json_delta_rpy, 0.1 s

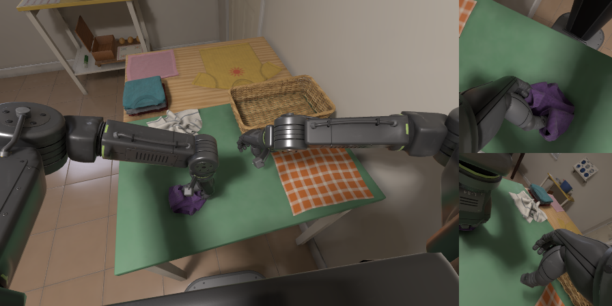R 462 -117 903, 0 0 -100, 87 49 -1, 50, tips 13 8 105, 18 70 105, 3 70 105, -10 71 102, -23 73 91. L 393 69 837, 12 70 -71, 12 70 71, 34, tips 12 -16 105, 18 -63 105, 3 -62 105, -11 -62 102, -23 -64 92. Base. Head -8 55. Camera 125 -11 1412, 57 -8 -82, -14 -99 0

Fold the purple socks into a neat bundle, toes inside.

{"right": {"grip": 0.62}, "left": {"position": {"x": -0.9, "y": -6.5, "z": 5.9}, "grip": 0.44}}
